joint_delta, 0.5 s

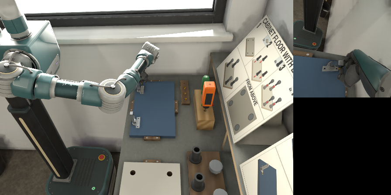R joints 73 -1 -86 73 98 -80 -86, 443 198 48, 22 2 -98, -88 44 -19, 0, tips 18 36 106, 19 55 108, 7 44 68, -10 41 60, -21 40 54. Torso joints 689. Base. Camera 608 -721 851, -11 70 -70, 99 10 -6

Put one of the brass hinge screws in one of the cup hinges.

R496498497497497501495500t500502499i500498499m500500499r500500500l500500500
